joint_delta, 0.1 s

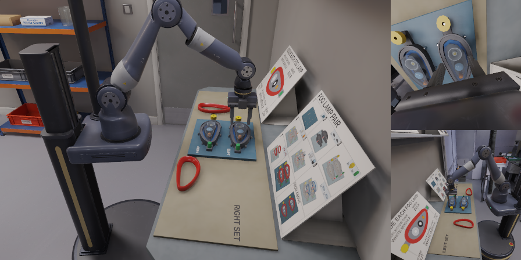R joints 2 42 79 0 58 -83, 554 -15 85, 1 0 -100, 99 -15 1, 57. Torso joints 542. Base. Camera 307 -953 625, 6 85 -52, 100 -7 -1

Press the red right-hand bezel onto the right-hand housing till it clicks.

R464482522500496471500
